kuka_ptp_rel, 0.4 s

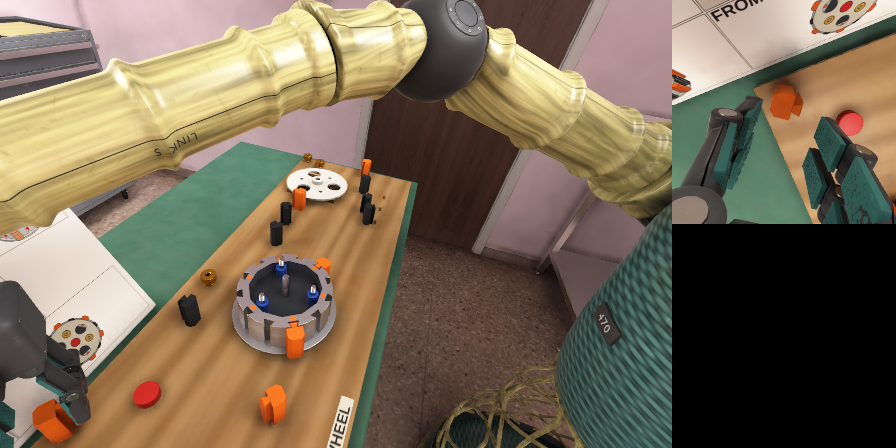R joints 113 -16 59 53 132 78 94, 806 331 95, -2 -1 -100, -60 -80 2, 48. Torso joints 509. Camera 518 389 463, 18 -78 -60, -95 -30 10

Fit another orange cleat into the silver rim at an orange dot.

PTP_REL {A1 -0.83, A2 -0.61, A3 0.13, A4 -1.86, A5 0.04, A6 0.69, A7 -1.42}
